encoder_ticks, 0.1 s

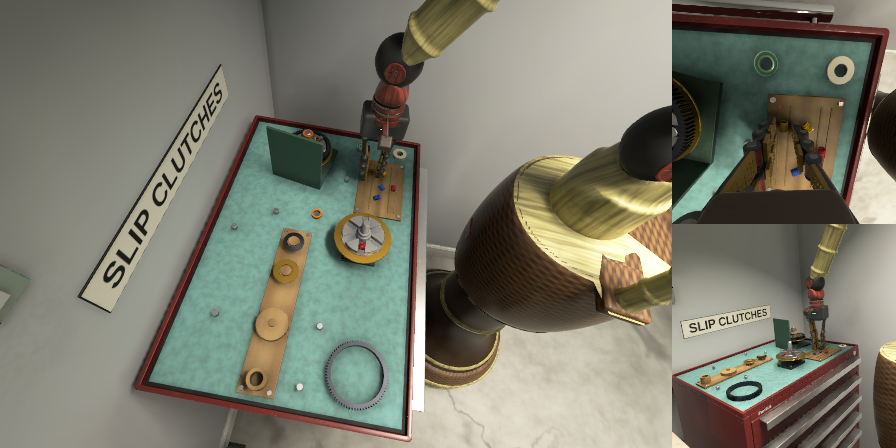R joints -2 9 32 108 0 31 77, 497 19 29, 0 0 -100, -96 -27 0, 22. Torso joints 310. Camera 452 542 609, 11 -51 -85, -94 -33 8
2022,2151,2413,3272,2044,2403,2921,22,310

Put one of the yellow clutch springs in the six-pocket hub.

2022,2151,2413,3272,2044,2403,2921,8,310
